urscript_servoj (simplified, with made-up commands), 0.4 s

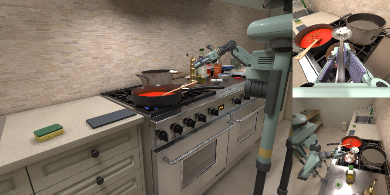R joints 79 80 -48 120 -65 71 -6, 663 -19 1109, 51 72 -47, 80 -60 -6, 13. Torso joints 604. Base. Camera -186 856 1224, 85 -45 -27, -49 -87 -6
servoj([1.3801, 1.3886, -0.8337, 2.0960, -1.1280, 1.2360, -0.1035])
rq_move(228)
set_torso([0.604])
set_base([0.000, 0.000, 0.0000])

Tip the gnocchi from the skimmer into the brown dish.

servoj([1.4821, 1.2504, -0.8504, 2.1602, -0.9699, 1.3443, -0.1085])
rq_move(255)
